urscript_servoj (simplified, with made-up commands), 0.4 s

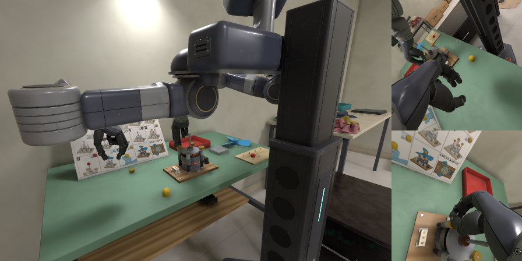R joints -16 100 -103 92 77 -99 128, 361 100 113, -11 0 -99, 92 -38 -10, 0, tips 27 53 116, 23 62 125, 6 59 124, -10 41 62, -22 41 54. L joints 88 89 -86 89 125 -104 -104, 321 385 153, 1 0 -100, 35 94 0, 26, tips 15 -26 124, 24 -68 125, 6 -68 125, -10 -40 66, -22 -39 59. Torso joints 527. Base. Camera -312 503 388, 78 -58 -26, -60 -80 -2
right: servoj([-0.2848, 1.7423, -1.7959, 1.5995, 1.3425, -1.7204, 2.2408])
right: rq_move(255)
right: set_thumb([0.027, 0.053, 0.116])
right: set_index([0.023, 0.062, 0.125])
right: set_middle([0.006, 0.059, 0.124])
right: set_ring([-0.010, 0.041, 0.062])
right: set_little([-0.022, 0.041, 0.054])
left: servoj([1.5374, 1.5567, -1.5047, 1.5609, 2.1780, -1.8160, -1.8092])
left: rq_move(185)
left: set_thumb([0.015, -0.026, 0.124])
left: set_index([0.024, -0.068, 0.125])
left: set_middle([0.006, -0.068, 0.125])
left: set_ring([-0.010, -0.040, 0.066])
left: set_little([-0.022, -0.039, 0.059])
set_torso([0.527])
set_base([0.000, 0.000, 0.0000])

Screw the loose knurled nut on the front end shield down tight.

right: servoj([-0.1129, 1.7990, -1.7897, 1.8150, 1.2021, -1.4152, 1.7282])
right: rq_move(142)
right: set_thumb([0.008, 0.009, 0.124])
right: set_index([0.023, 0.067, 0.125])
right: set_middle([0.007, 0.069, 0.125])
right: set_ring([-0.010, 0.041, 0.065])
right: set_little([-0.021, 0.040, 0.057])
left: servoj([1.5355, 1.5580, -1.5038, 1.5625, 2.1792, -1.8152, -1.8057])
left: rq_move(184)
left: set_thumb([0.016, -0.026, 0.124])
set_base([0.000, 0.000, 0.0008])
